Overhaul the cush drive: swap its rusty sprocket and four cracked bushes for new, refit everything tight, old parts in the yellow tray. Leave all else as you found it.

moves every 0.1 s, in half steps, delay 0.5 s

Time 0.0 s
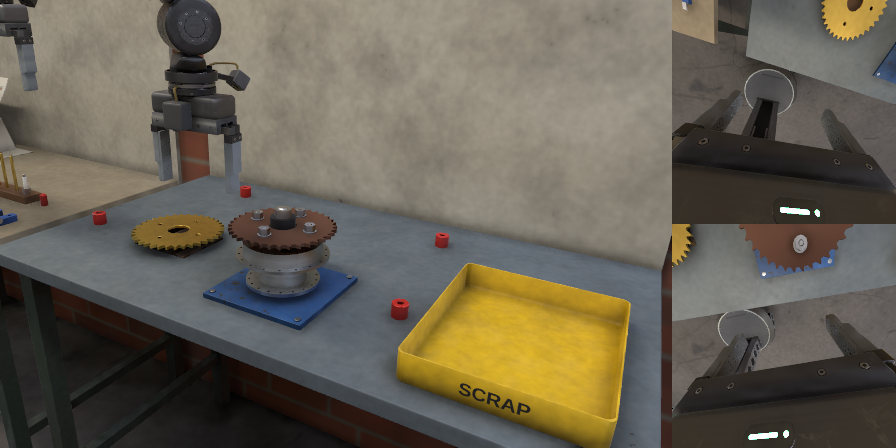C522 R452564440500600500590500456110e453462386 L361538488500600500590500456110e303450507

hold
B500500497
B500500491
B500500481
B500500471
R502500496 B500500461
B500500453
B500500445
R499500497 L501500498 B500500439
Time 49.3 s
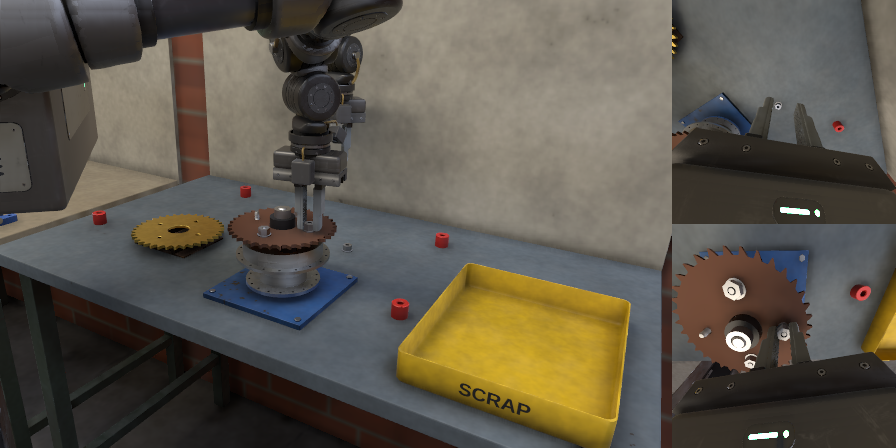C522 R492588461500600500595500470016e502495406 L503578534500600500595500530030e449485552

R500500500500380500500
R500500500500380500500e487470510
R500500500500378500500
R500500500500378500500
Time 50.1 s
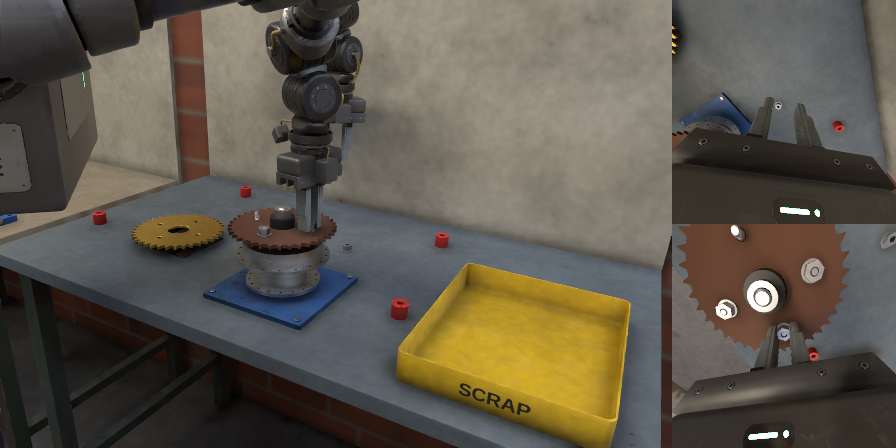C522 R491588461500600500553500585016e499487408 L502578534500600500595500530030e449485552

R500500500500380500500
R500500500500378500500e500500500
R500500500500378500500e500502500
R499500502500380500500e501502498
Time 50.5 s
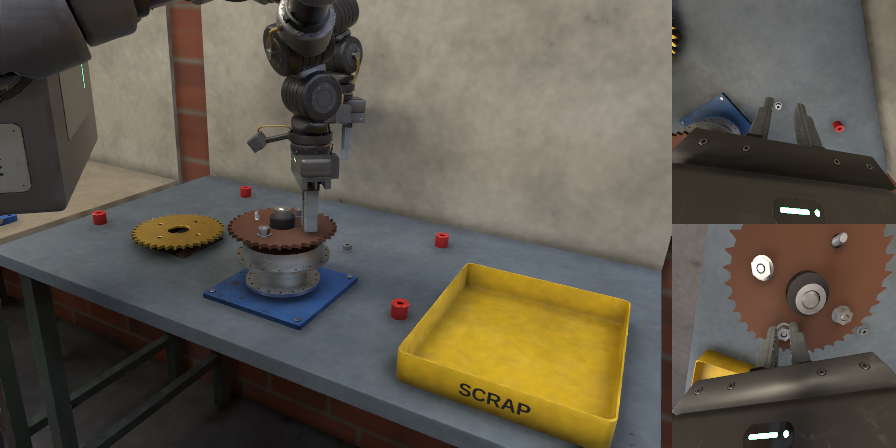C522 R491588461500600500469500595016e496482410 L502578534500600500595500530030e449485552

R499500502500378500500e503504499
R499500502500380500500
R499500502500380500500e503504497
R499500502500380500500
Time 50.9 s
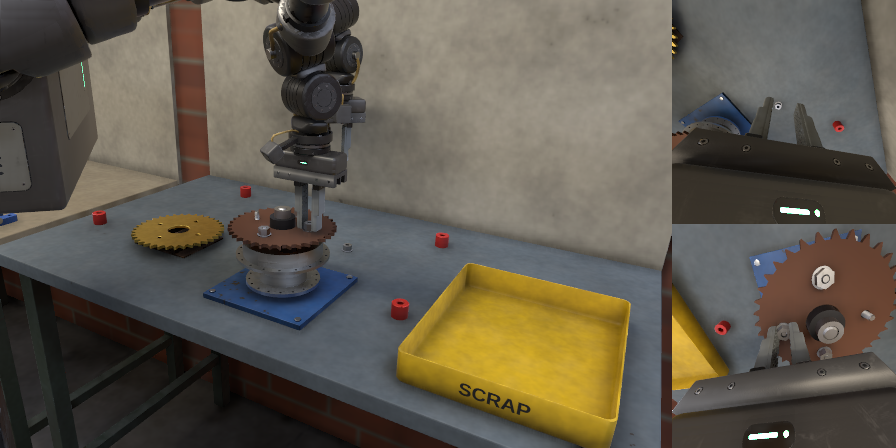C522 R492588461500600500407500537016e496481411 L502578534500600500595500530030e449485552

R499500502500378500500e501500498
R499500502500380500500
R497500501500380500500
R497500501500386500510
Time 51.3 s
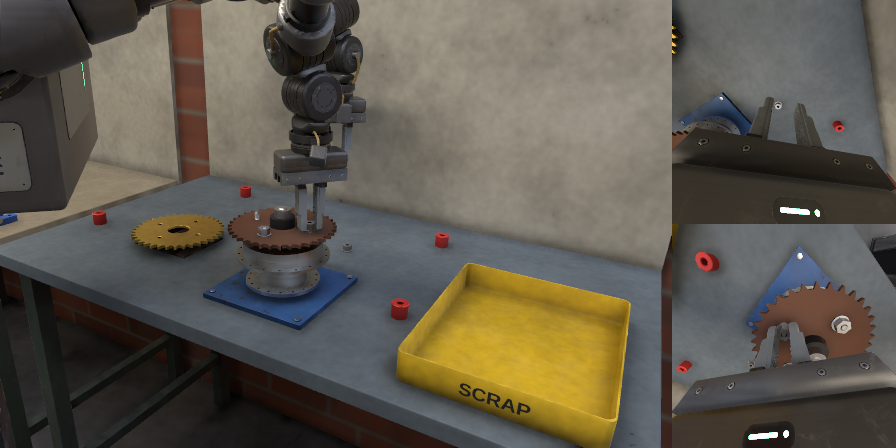C522 R492588461500600500412500453016e496481411 L503578534500600500595500530030e449485552

R498500499499428502500
R498500499499472502500
hold
R500500500501508498500
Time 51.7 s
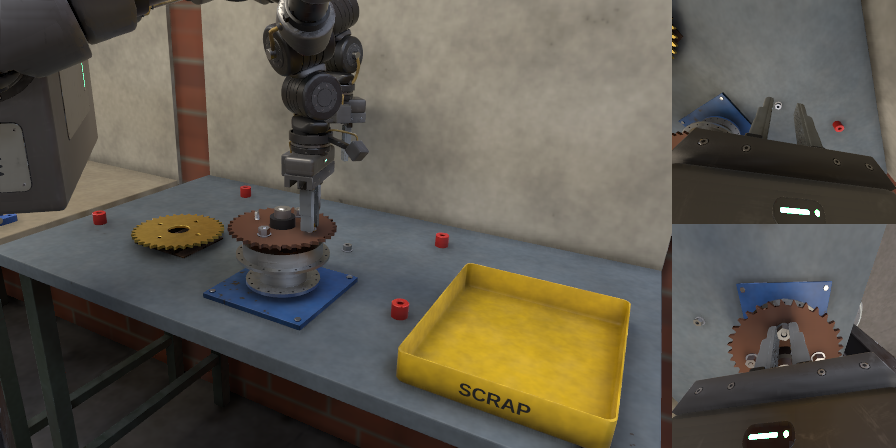C522 R492588461500600500480500402016e496481411 L503578534500600500595500530030e449485552

R500500500501548498500
R500500500500590500500
R501500498500610500500
R501500498500616500500
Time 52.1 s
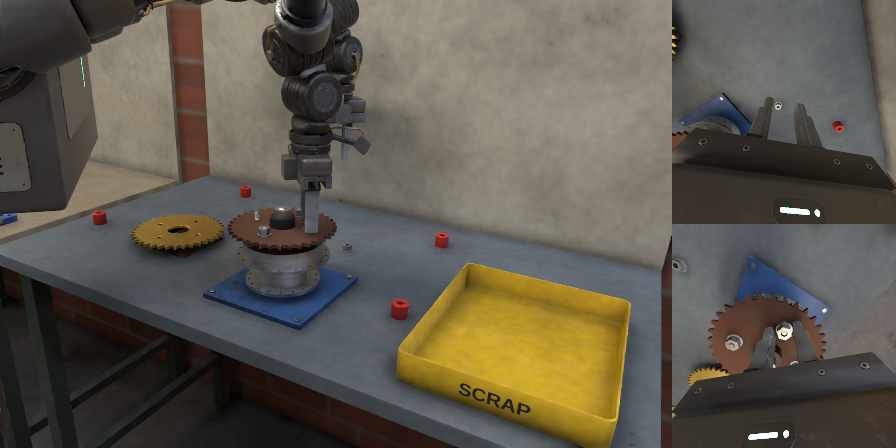C522 R491588461499600500523500403026e493478413 L502578534500600500595500530030e449485552

R500500500500616500500
R500498500500616500500
R500500500500616500500
R500500500500616500500
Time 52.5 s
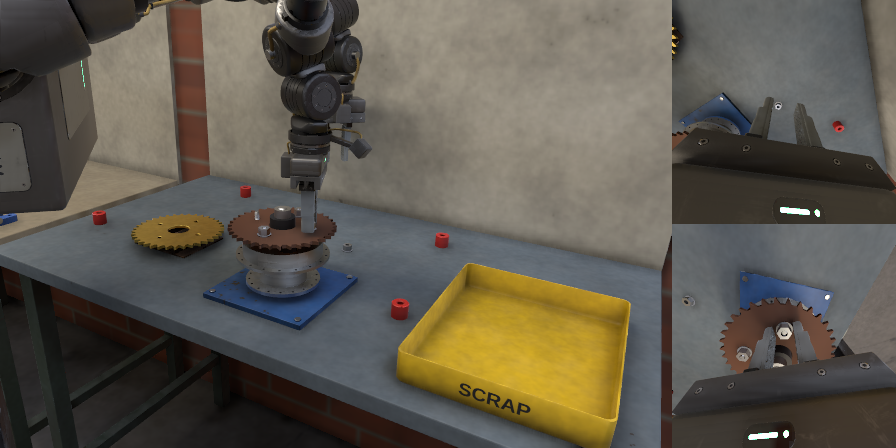C522 R491588461500600500481500402026e495480411 L502578534500600500595500530030e449485552

R500500500500616500500
R500500500500616500500e510524493
R498500499500616500500
R500500500500616500500
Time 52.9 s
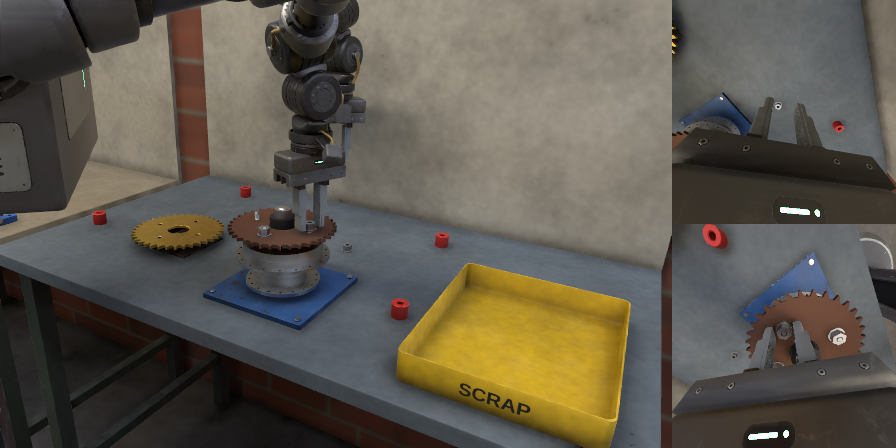C522 R492588461500600500414500448026e499486409 L502578534500600500595500530030e449485552

R500500500500614500500e506520496
R500500500500616500500e499502502
R498500499498616499500e499498502
R498500499498616499500e496492505
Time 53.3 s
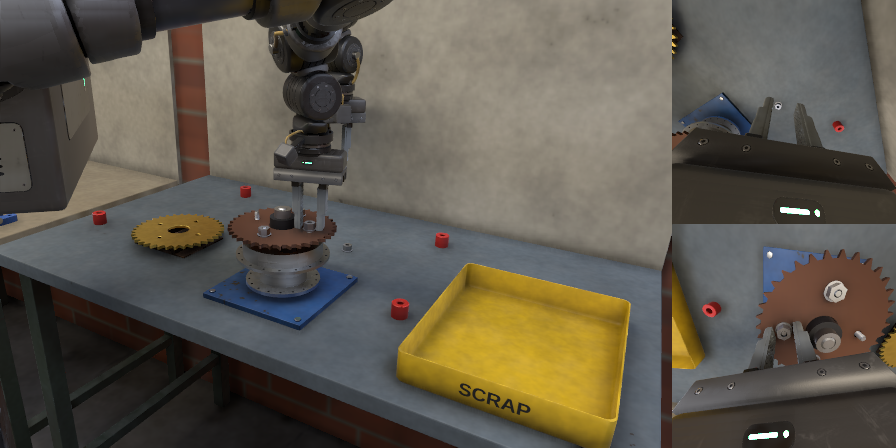C522 R492588461500600500404500529026e501492407 L503578534500600500595500530030e449485552

R500500500500614500500
R500500500500616500500e500500500
R501500498500616500500e500500500
R500500500500608500474e497490503
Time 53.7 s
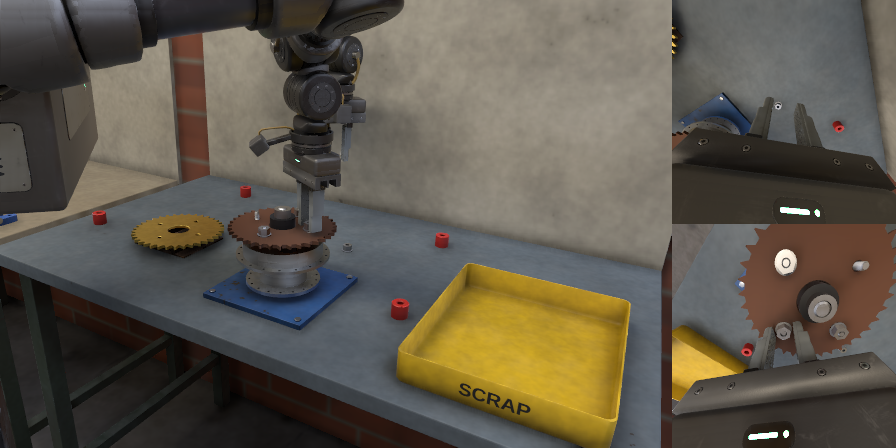C522 R492588461500600500458500591026e503495406 L503578534500600500595500530030e449485552

R498500499500570500500
hold
hold
hold
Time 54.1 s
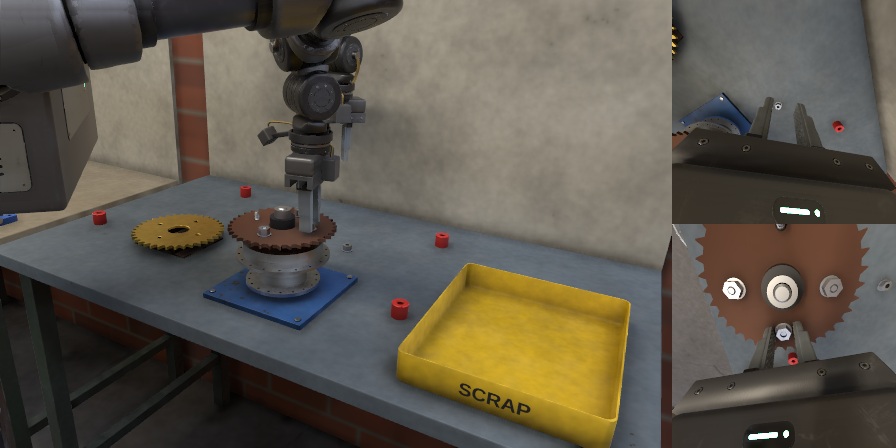C522 R492588461500600500539500592026e502495406 L503578534500600500595500530030e449485552

R500500500500500500500
R500500500500492500500
R500500500500452500500e493482506
R500500500500410500500
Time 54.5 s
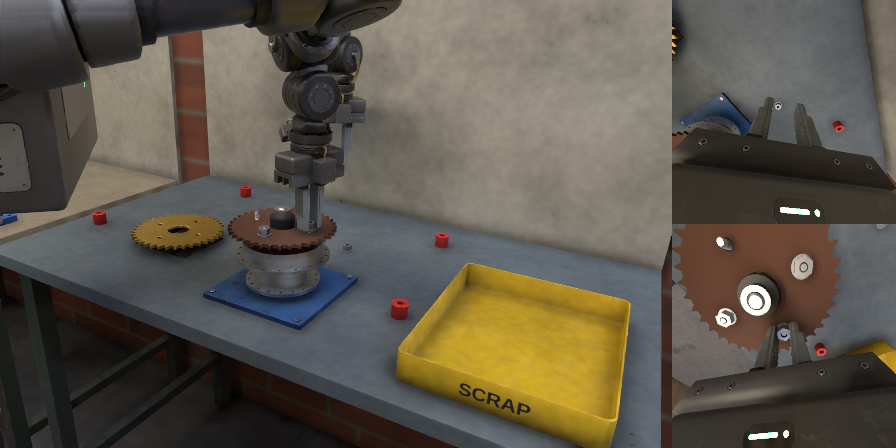C522 R491588461500600500573500568016e502494406 L502578534500600500595500530030e449485552

R500500500500388500500
R500500500500384500500
R500500500500382500500
R500500500500382500500e484468511
R500500500500382500500
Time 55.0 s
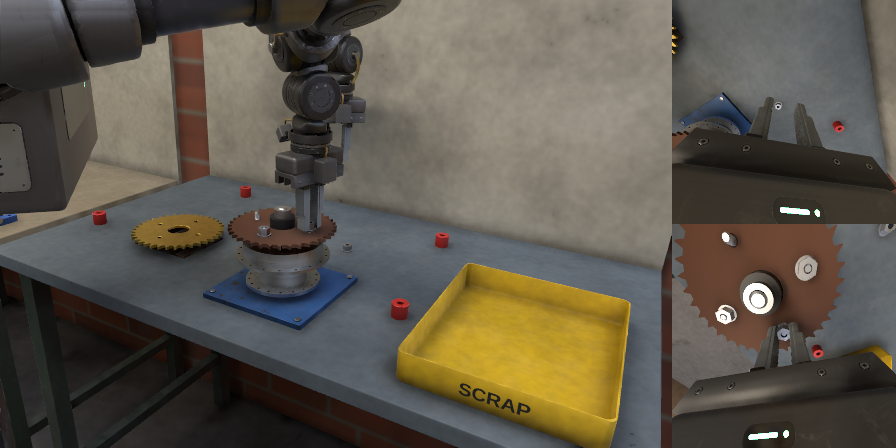C522 R491588461500600500563500578016e502493407 L502578534500600500595500530030e449485552

R500500500500382500500
R500500500500382500500
R500500500500382500500e493490506
R499500502500382500500e499500502
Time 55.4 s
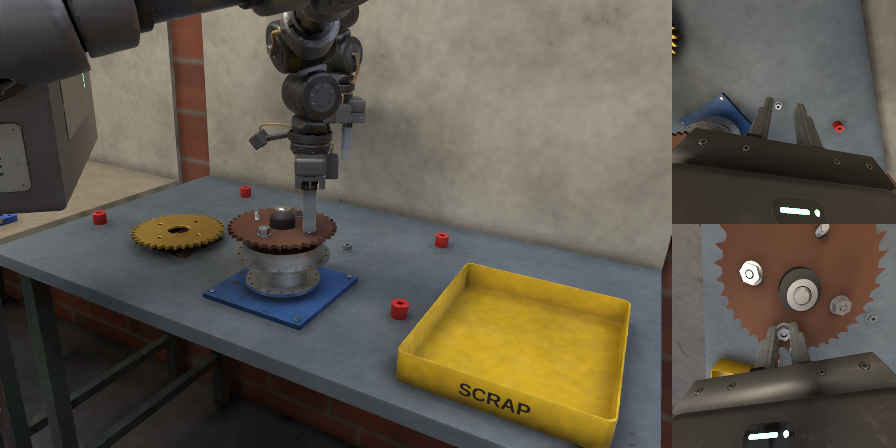C522 R491588461500600500485500599016e500488408 L502578534500600500595500530030e449485552

R499500502500382500500e500500500
R499500502500382500500e500502500
R499500502500382500500
R499500502500382500500e500500500
